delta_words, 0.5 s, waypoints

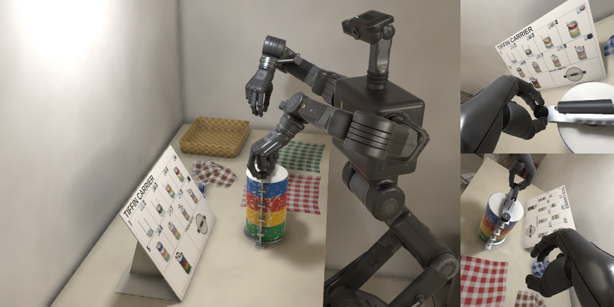R 109 618 1590, 0 100 -1, -52 -1 -85, 30, tips 15 24 124, 24 70 126, 7 70 126, -10 40 66, -22 39 60. L 97 689 1276, 0 100 -1, 97 0 26, 18, tips 15 -32 124, 24 -66 125, 6 -64 126, -10 -40 60, -21 -41 54. Base. Camera 954, 0 44 90, 100 0 0

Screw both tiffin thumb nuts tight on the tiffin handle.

R away 1 open 1t500500500i500500500m500500500r500500500l500500500 L right 1 down 1 cw 35 close 14t500492498i499504499m500505499r500499497l500499497 B500500500
